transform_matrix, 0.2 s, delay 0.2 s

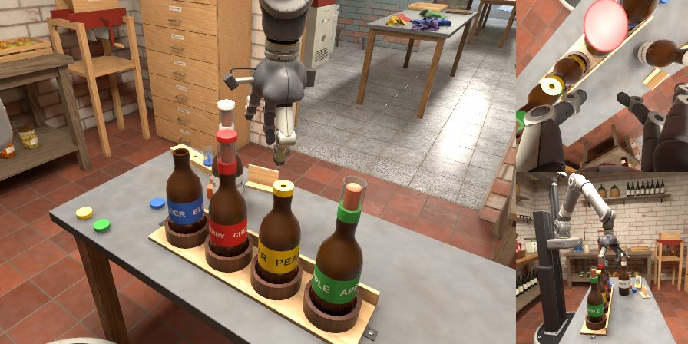R 525 -321 285, 4 4 -100, 64 76 6, 53, tips 0 -39 176, 30 121 160, 0 37 178, -30 124 158. Camera -15 -685 612, 68 51 -52, 61 -79 3
matrix: -0.764 0.644 0.042 0.525 0.645 0.763 0.041 -0.321 -0.005 0.059 -0.998 0.285; gripper: 0.053; thumb: 0.000 -0.039 0.176; index: 0.030 0.121 0.160; middle: 0.000 0.037 0.178; ring: -0.030 0.124 0.158

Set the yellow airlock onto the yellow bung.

matrix: -0.721 0.691 0.044 0.601 0.693 0.720 0.043 -0.252 -0.002 0.061 -0.998 0.264; thumb: 0.000 -0.039 0.175; index: 0.030 0.125 0.157; middle: 0.000 0.037 0.177
